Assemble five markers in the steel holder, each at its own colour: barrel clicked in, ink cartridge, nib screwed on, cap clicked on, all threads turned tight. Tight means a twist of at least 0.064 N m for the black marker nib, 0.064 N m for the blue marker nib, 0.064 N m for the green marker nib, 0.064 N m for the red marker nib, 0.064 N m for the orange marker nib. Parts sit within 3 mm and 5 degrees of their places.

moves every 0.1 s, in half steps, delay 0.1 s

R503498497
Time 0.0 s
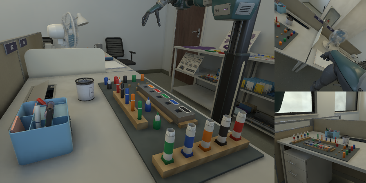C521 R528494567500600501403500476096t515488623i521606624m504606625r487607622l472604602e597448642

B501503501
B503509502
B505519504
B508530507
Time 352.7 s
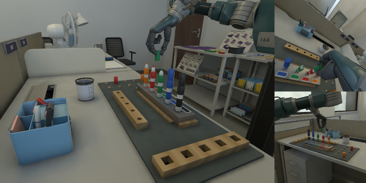C521 R525522415500600500401500484012t515536625i522563624m503563623r490540566l479539559e555466501

R517518463
R507520484
R503514497
R504508499
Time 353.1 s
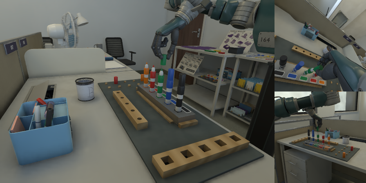C521 R528525406500600500401500484012t515536625i522563624m503563623r490540566l479539559e550465492

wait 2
R501498499
hold
R501500499
R497502497
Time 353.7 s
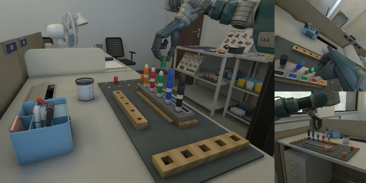C521 R528526406500600500401500484012t515536625i522563624m503563623r490540566l479539559e550466492

R494506494
R496510496501500499500
R500512497
R501514499
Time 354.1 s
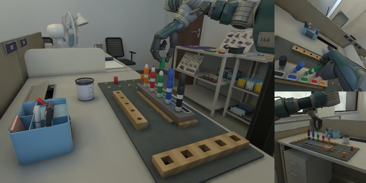C521 R527528405500600500401500484012t515536625i522563624m503563623r490540566l479539559e549467491

R501516499
R501520499
R501522499
R501522499
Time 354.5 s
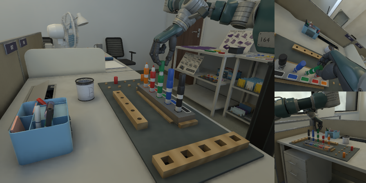C521 R527531405501600500401501484012t515536625i522563624m503563623r490540566l479539559e549468491

R503518500
R503510500
hold
hold
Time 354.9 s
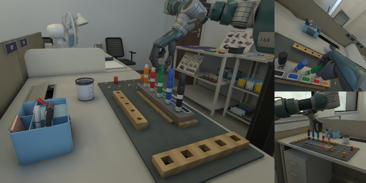C521 R527535405501600500401501484012t515536625i522563624m503563623r490540566l479539559e548470490

Rt499508497i500497499m501496498
Rt500499500i500499500m500499500
Ri500501500m500501500
R504502499t500499500i500502500m500502500
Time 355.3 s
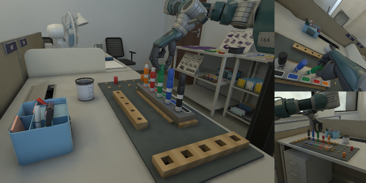C521 R527535405500600500401500484014t516535625i522564624m503564623r490540566l479539559e548470490

R504502499t500499500i500503500m500503500
Rt500498500i500503500m500503500
Rt500489499i500509501m500510501
Rt500488499i501508501m502508501
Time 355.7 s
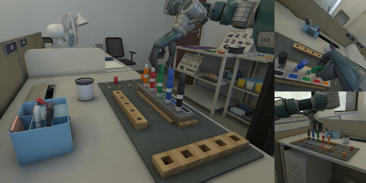C521 R527535405501600500401501484019t516533625i522567624m503567623r490540566l479539559e548470490

hold
Rt500496500i501501500m502500501
R501488499i501498500m502498501
R501470499i500497500m501497501
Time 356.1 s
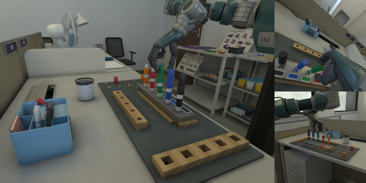C521 R527535405501600500401501484037t515522624i523574625m505574625r490540566l479539559e548470490

R513462501500502503500e507476507
R528470506i500499500
R532488507
R521508507
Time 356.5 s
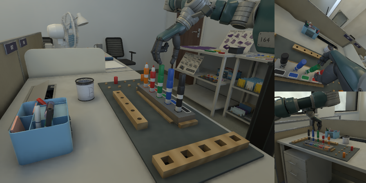C521 R530529406499600500401499485034t515522625i523571625m506571625r490540566l479539559e549466491

R510518504
R506522503
R506528503
R506536503i500501501m501502501
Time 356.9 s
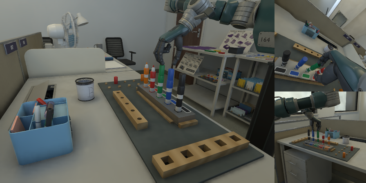C521 R532530407498600499401498485032t515522625i524570624m506569624r490540566l479539559e550467492

R506542506
R507550507i500503502m501504502
R507552507m501505502
R507552507i500504503m501506503
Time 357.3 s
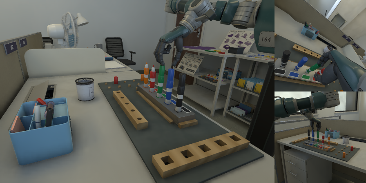C521 R532531407494600497401494485031t515522625i524569624m506568624r490540566l479539559e550468492

Ri500505503
hold
Rm500506503
Ri500504502
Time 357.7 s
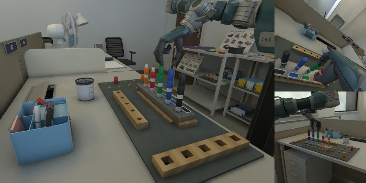C521 R532531407493600497401493485033t515522625i524571625m506570624r490540566l479539559e550469492

hold
R507544504t500499500i500505502m500507503
R504526501
R501500499507500484500i500505502
R500474497i500503501
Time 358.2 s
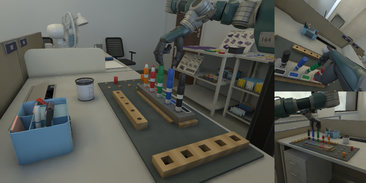C521 R532531407495600498401494485037t515522625i524573626m506574625r490540566l479539559e550468492

R487460510
R467464538i500497499m500497499
R447486563i500496498m500495498
R436510575e539522568
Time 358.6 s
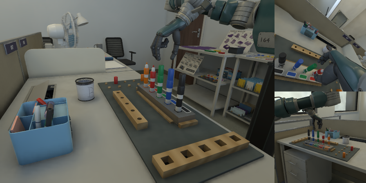C521 R528525410500600500401500485040t515521625i524576627m506577627r490540566l479539559e552466496

R432522576e539524562
R430524575e538524555
R432524576
R433522575
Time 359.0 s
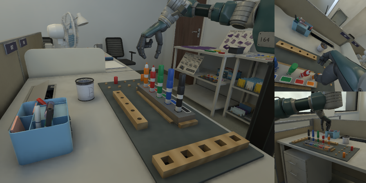C521 R514528426501600500401501485036t515521625i524572625m506573625r490540566l479539559e560471509

R433522575
R432522576
R432524576
R432522576
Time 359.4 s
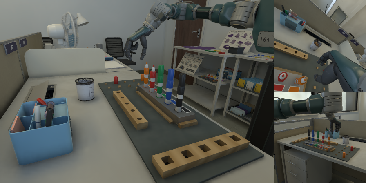C521 R499533442501600500401501485036t515521625i524572625m506573625r490540566l479539559e566476516

R433524575
R435526573
R437538568e496504496
R445556561
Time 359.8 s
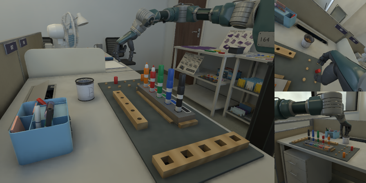C521 R485539458501600500401501485036t515521625i524572625m506573625r490540566l479539559e568478518

R457568545
R476576530
R489566514
R499546504
